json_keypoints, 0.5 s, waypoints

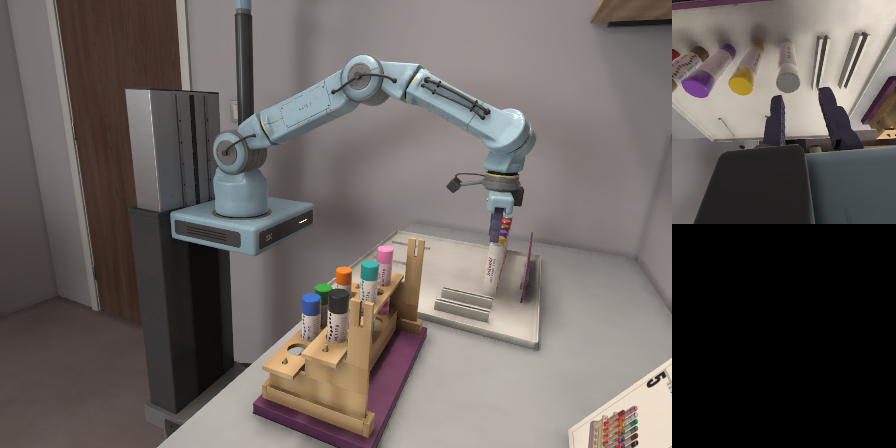R 734 -35 146, 0 0 -100, 12 -99 0, 35. Base. Camera 768 -894 382, -40 87 -28, 90 43 4
{"arm": {"points": [733.1, -34.8, 265.5, 730.4, -7.9, 145.5, 737.0, -62.2, 145.6]}, "base": [0.0, 0.0, 0.000]}

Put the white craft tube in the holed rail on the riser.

{"arm": {"points": [739.6, -27.2, 263.4, 737.2, 0.0, 143.4, 745.1, -54.1, 143.5]}, "base": [0.0, -0.6, 0.000]}
